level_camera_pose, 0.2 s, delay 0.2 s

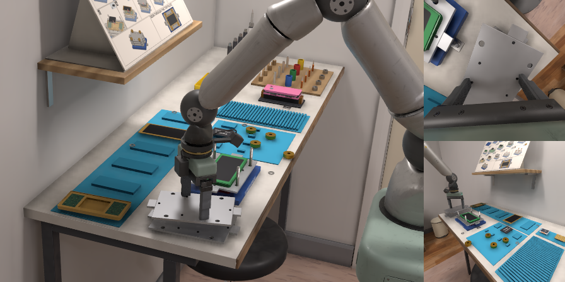R 3 786 1330, 0 100 0, 40 0 -92, 95. Camera 839, 2 43 90, 100 -5 0
R501697583500600500540500408095

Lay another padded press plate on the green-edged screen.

R504687590500600500566500424091
